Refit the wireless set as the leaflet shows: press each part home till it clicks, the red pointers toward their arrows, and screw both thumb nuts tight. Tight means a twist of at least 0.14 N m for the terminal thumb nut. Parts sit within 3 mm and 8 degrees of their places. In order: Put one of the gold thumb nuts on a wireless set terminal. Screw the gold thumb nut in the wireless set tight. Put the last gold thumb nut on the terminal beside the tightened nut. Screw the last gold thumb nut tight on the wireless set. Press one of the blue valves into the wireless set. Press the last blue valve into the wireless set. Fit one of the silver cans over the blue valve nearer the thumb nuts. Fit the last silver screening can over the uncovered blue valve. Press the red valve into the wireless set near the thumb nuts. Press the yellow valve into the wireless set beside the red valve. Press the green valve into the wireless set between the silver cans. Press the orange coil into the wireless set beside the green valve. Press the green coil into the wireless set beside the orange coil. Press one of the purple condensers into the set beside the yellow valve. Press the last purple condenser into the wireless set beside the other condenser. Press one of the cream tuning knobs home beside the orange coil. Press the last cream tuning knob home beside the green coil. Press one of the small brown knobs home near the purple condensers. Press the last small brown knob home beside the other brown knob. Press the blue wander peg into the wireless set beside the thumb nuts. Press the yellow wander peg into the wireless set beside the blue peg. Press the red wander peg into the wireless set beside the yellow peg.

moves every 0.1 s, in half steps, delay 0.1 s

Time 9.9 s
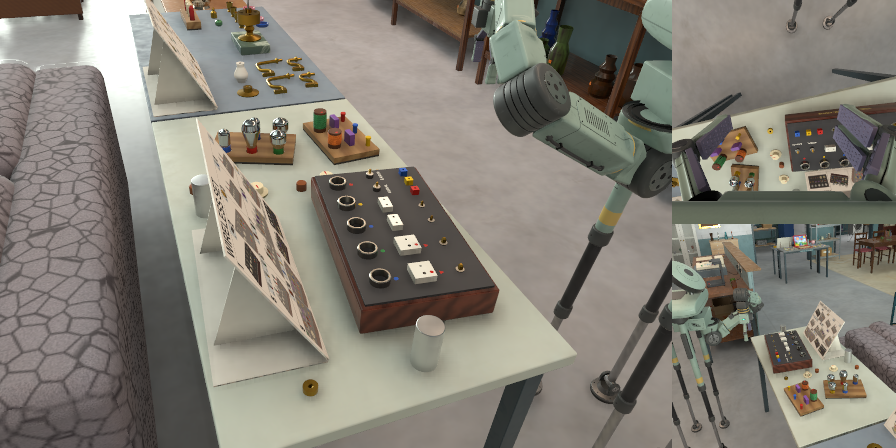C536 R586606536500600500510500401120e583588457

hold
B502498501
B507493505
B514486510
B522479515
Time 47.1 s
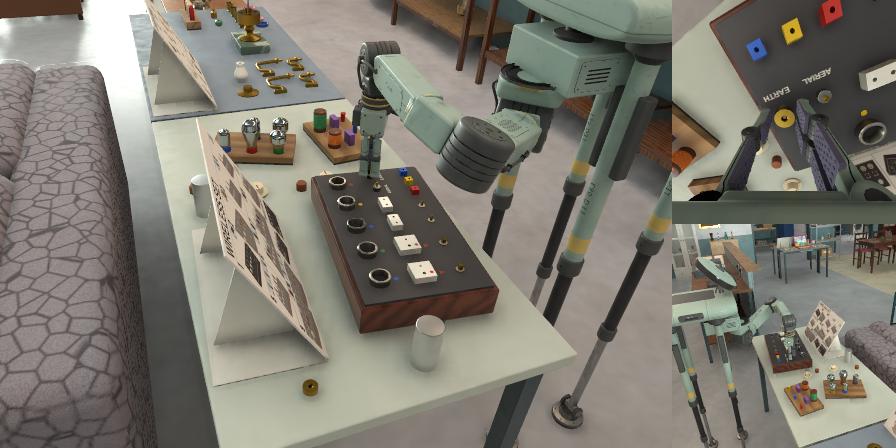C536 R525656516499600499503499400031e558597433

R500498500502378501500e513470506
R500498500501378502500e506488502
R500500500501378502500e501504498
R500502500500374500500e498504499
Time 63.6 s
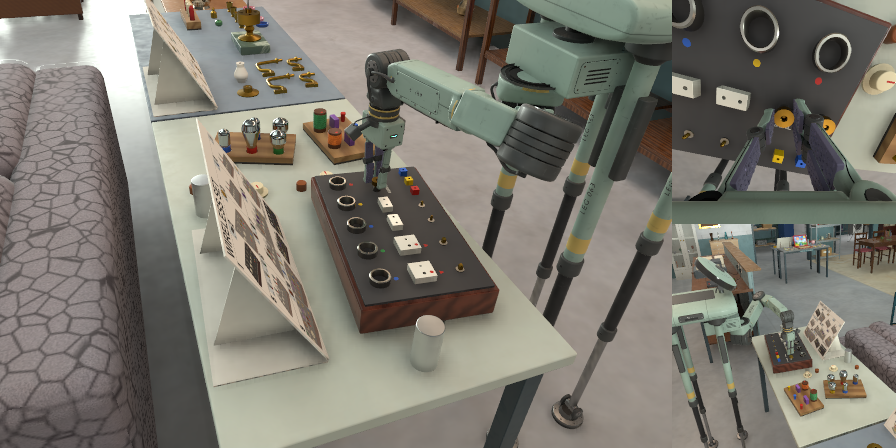C536 R528655503500600500473500596022e576595426

R500500500500624500500
R500500500502622501500
R500500500502622501500
R500500500502624501500e492526498
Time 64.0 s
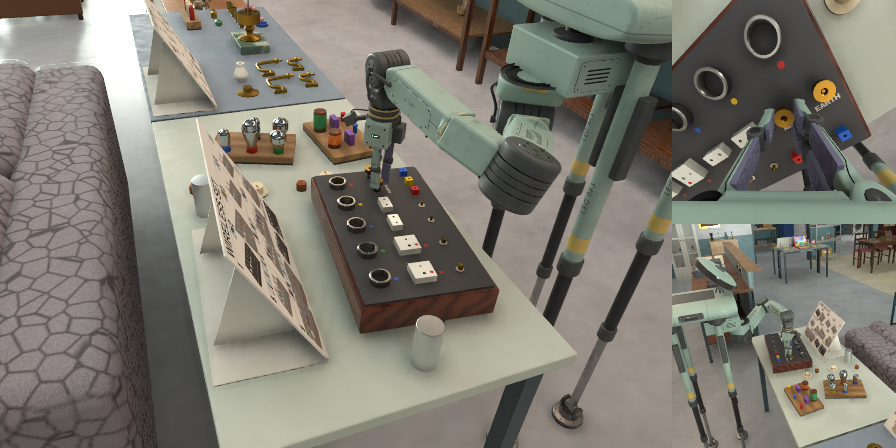C536 R528655503500600500559500581022e571607424

R500500500502622501500e498512499
R500500500502624501500e501498502
R500500500502624501500e500506500
R500500500502624501500e504496499
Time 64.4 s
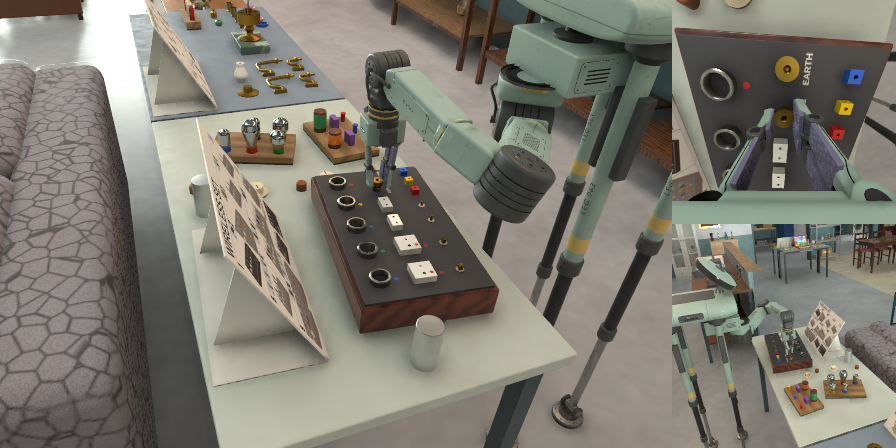C536 R528655503500600500600500506022e571608424

R500500500502622501500e500504500
R500500500499622502500e502498499
R500500500499624502500e496508501
R500500500501622502500e502502501
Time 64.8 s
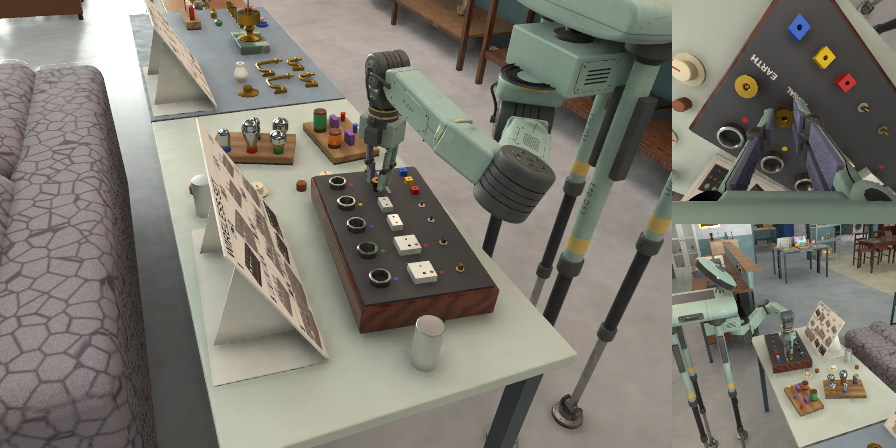C536 R528655503500600500576500435022e571608424

R500500500501624502500e504498501
R500500500499622502500e501492502
R500500500499624502500e500502500
R500500500500614500514e500498500
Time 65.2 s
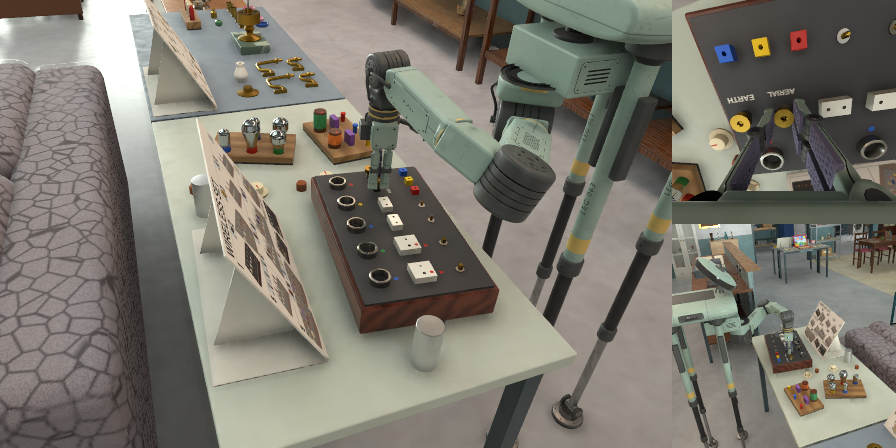C536 R528655503500600500497500400022e571608424

R500500500500576500508
R500500500500524500500
R500500500500456500500
R500500500500406500500
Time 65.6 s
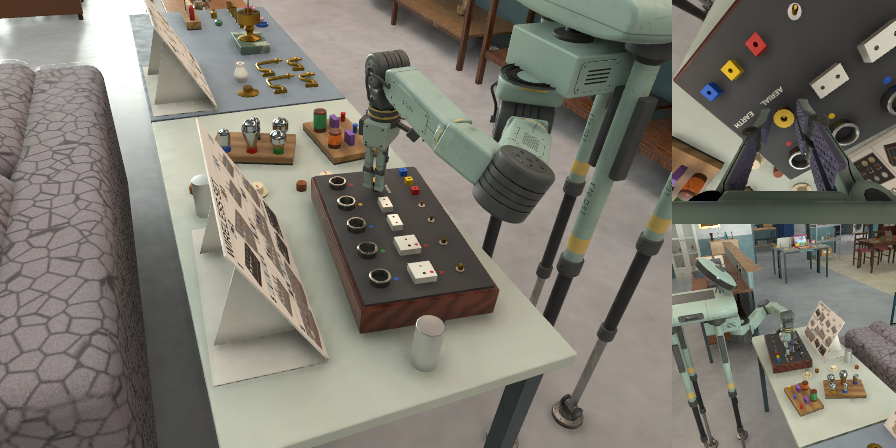C536 R528655503501600500466500406031e571607424

R502500501500382500500e523442506
R502500501500378500500
R500500500500378500500
R500500500500376500500e517462507
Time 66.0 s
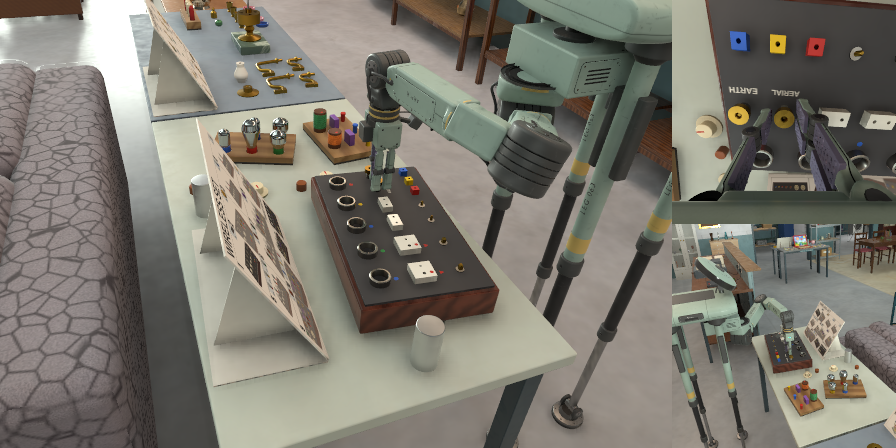C536 R528655503500600500550500413031e576595426

R498500499500376500500e511474505
R500498500502376501500e504498501
R500498500500376500500e502498499
R500500500500376500500e501504498
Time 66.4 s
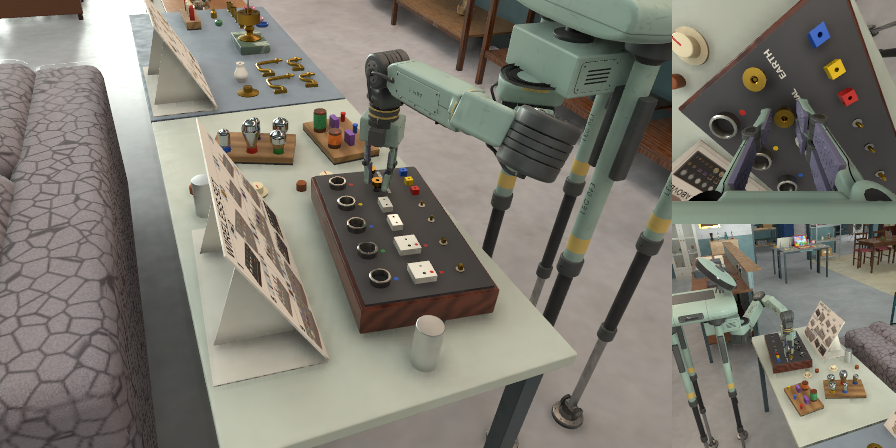C536 R528655503500600500599500485031e577592427

R500500500500378500500e500500500
R500500500500376500500e502498499
R500500500500380500500e500500500
R500500500500378500500e500502500
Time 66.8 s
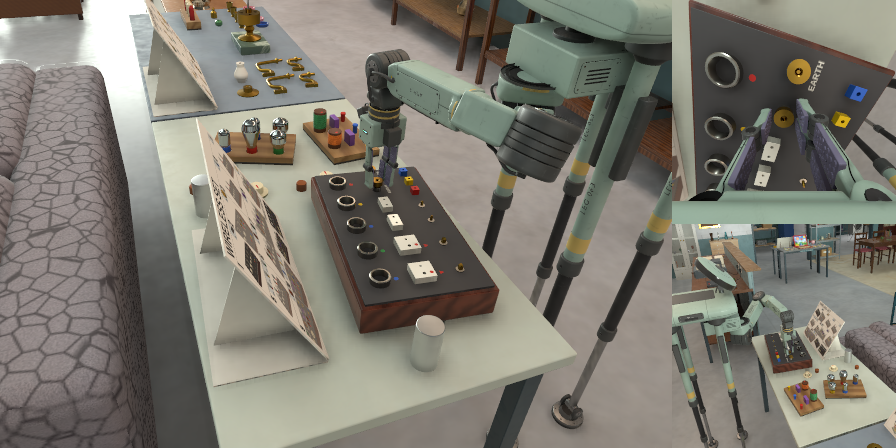C536 R528655503500600500574500567031e577592427

R500500500500378500500e499504498
R500500500500376500500e499504498
R500500500500376500500e502496501
R500500500500378500500e500502500
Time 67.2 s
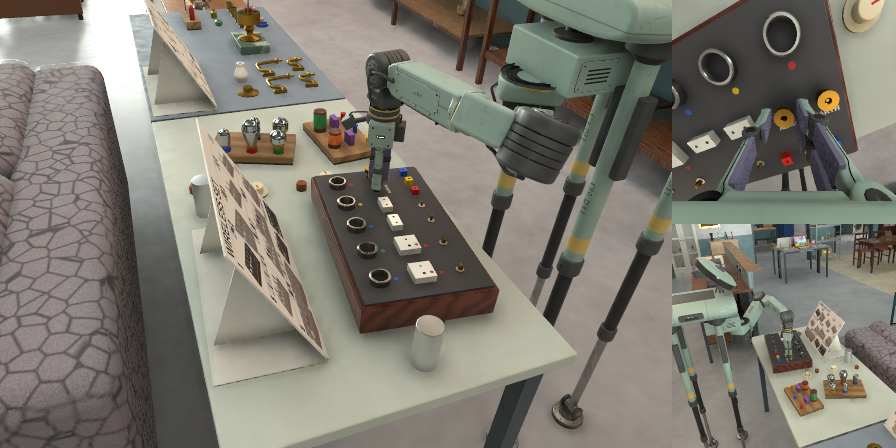C536 R528655503500600500495500600031e577592427

R500500500501378498500e502494501
R500500500501378498500e500498500
R500500500500376500500e496508499
R500500500500382500486e501504498
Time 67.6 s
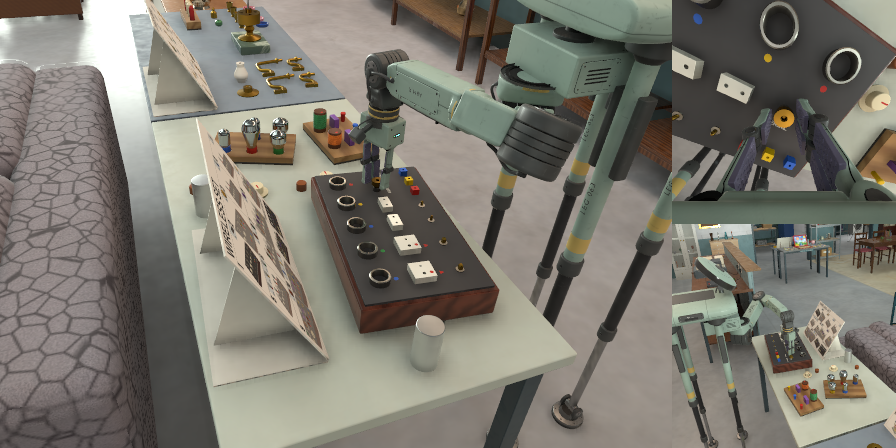C536 R528655503500600500420500559031e577592427

R500500500500426500500
R500500500500478500500
R500500500500544500500
R500500500500594500500e480550490
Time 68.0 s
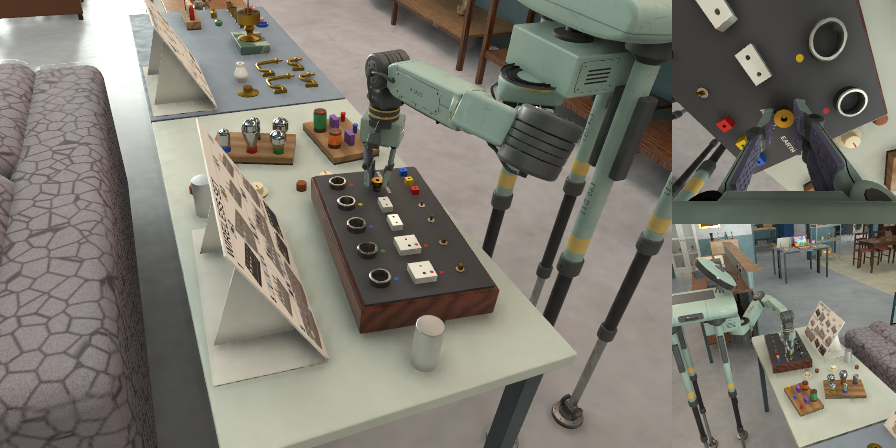C536 R528655503500600500409500542023e577593426

R499500502500620500500
R499500502500624500500
R500500500502622501490
R502500501502624501500
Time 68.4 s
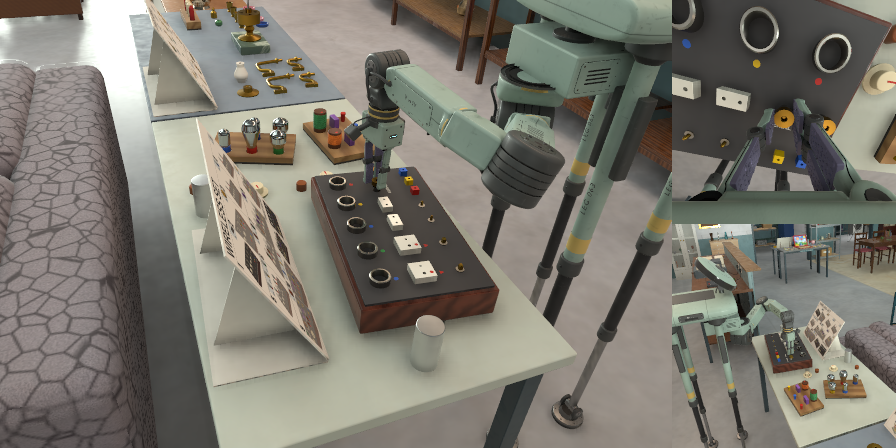C536 R528655503500600500473500596023e572605425

R502500501500624500500e490526497
R502500501500624500500e499508498
R502500501500622500500e502498499
R500500500500624500500e498502501
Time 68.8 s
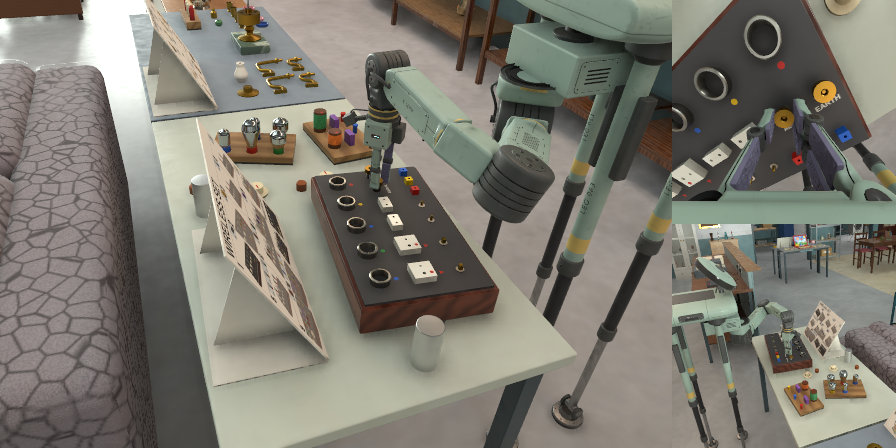C536 R528655503500600500549500587022e571608424

R500500500500624500500e502496499
R500500500502622501500e502504499
R500500500500622500500e503500497
R500500500500622500500e498504499
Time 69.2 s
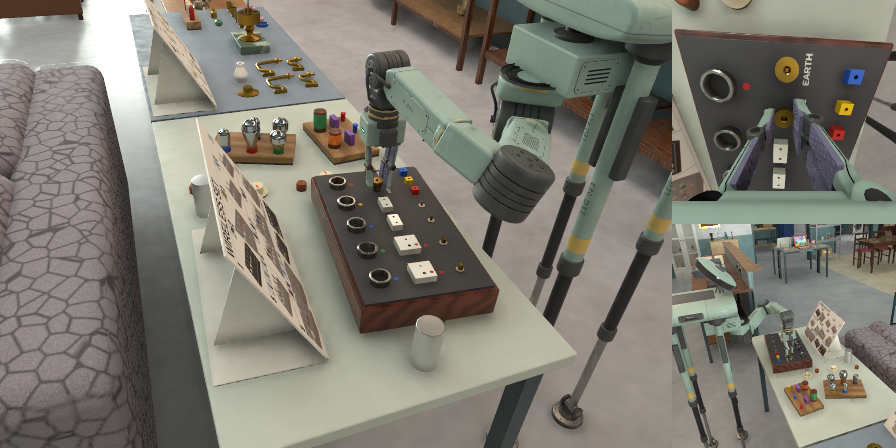C536 R528655503500600500599500517022e571608424

R500500500500624500500e500498500
R500500500500624500500e502496499
R500500500500624500500e502496499
R500500500500624500500e502498499
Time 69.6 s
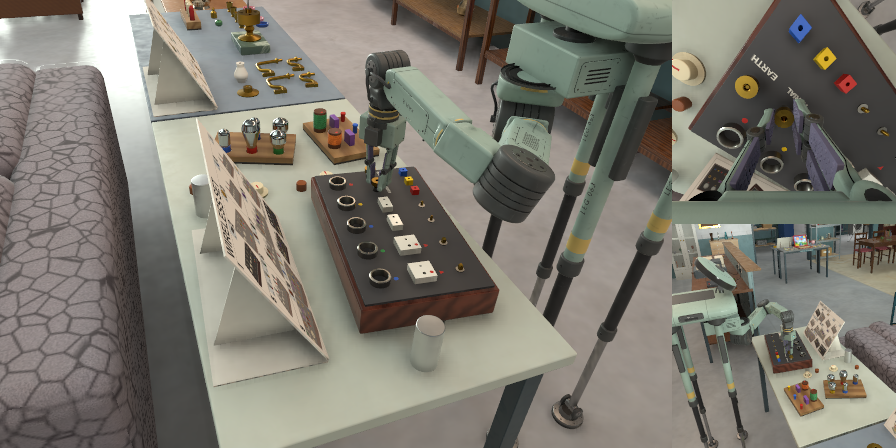C536 R528655503500600500567500426022e571608424

R500500500500622500500e498504499
R500500500502624501500e502502499
R500500500502622501500e502502499
R500500500500614500515
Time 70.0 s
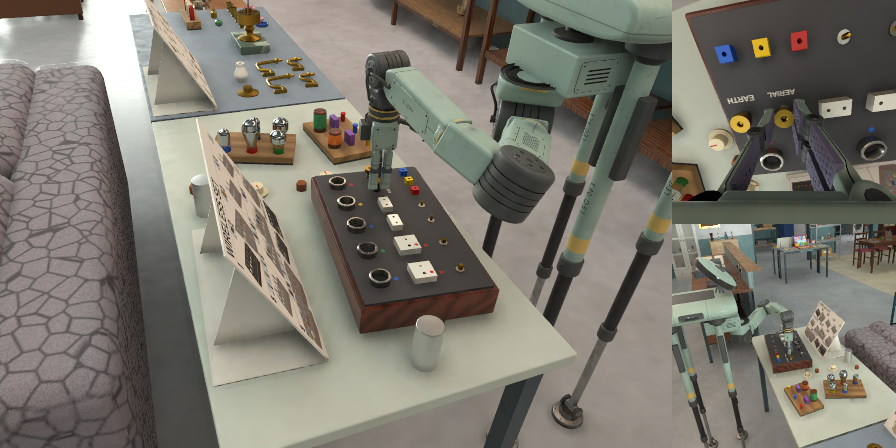C536 R528655503501600500486500401022e571608424

R500500500500576500509
R498500501502532501500
R500500500
hold
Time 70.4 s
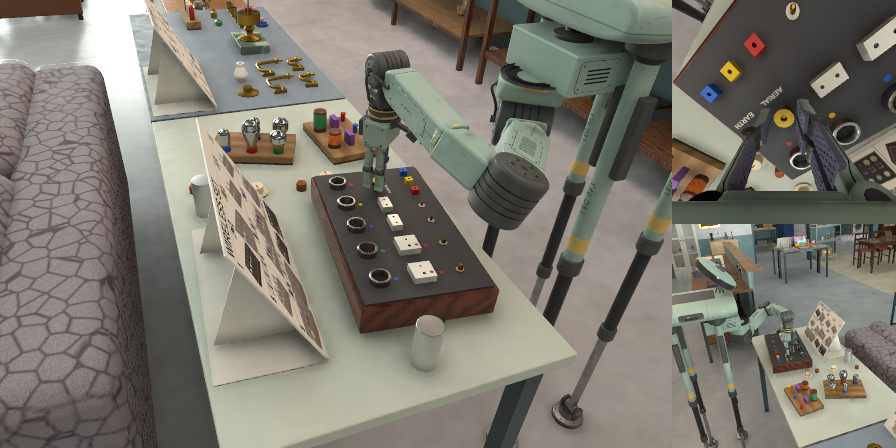C536 R528655503500600500454501411032e569612424

hold
hold
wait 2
R500500500500450500500
R500500500500402500500
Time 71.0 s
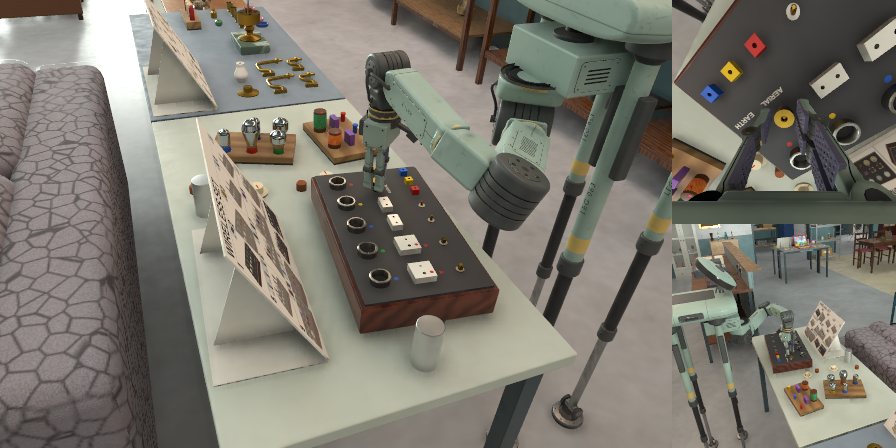C536 R528655503500600501465501406032e570610424

R500500500498380499500
R500500500500376500500
R500500500500376500500e525438507
R500500500500376500500
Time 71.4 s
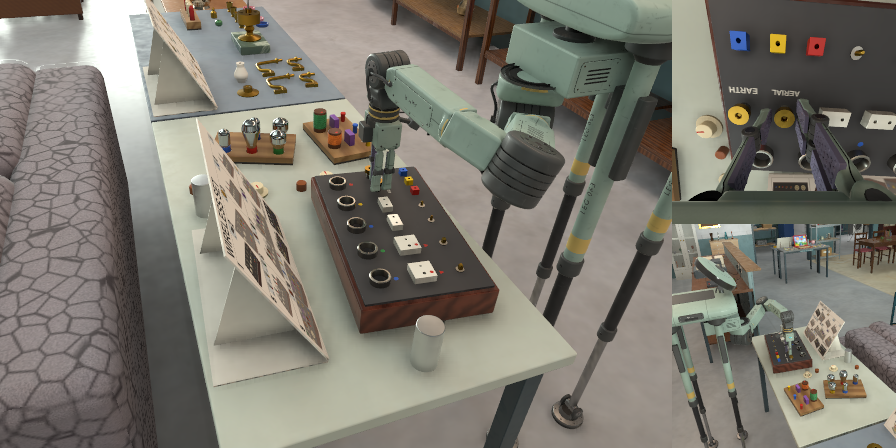C536 R528655503500600500540500408031e573602425

R500500500500376500500
R500500500502376501500e513476506
R500498500502376501500e503508497
R500500500500378500500e499506498
